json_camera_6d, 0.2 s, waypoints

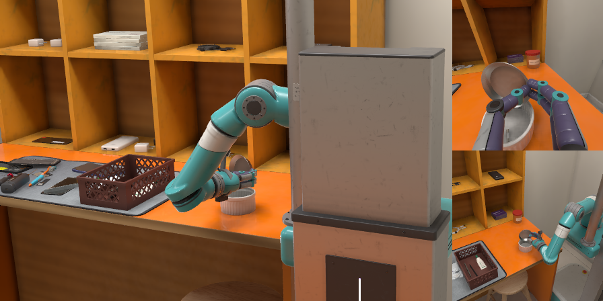R 54 59 1812, 63 -14 76, 78 15 -61, 0, tips 0 -3 120, 10 6 123, -10 6 123. Camera 635, -5 -96 -26
{"arm": {"position": [0.054, 0.059, 1.812], "rotation": [0.030, -0.978, -0.206, 0.776, 0.153, -0.612], "gripper": 0.000, "thumb": [0.000, -0.003, 0.120], "index": [0.010, 0.006, 0.123], "middle": [-0.010, 0.006, 0.123]}}

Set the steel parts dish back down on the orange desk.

{"arm": {"position": [0.052, 0.053, 1.812], "rotation": [0.079, -0.983, -0.168, 0.764, 0.168, -0.623], "gripper": 0.000, "thumb": [0.000, 0.020, 0.105], "index": [0.010, -0.021, 0.104], "middle": [-0.010, -0.022, 0.104]}}
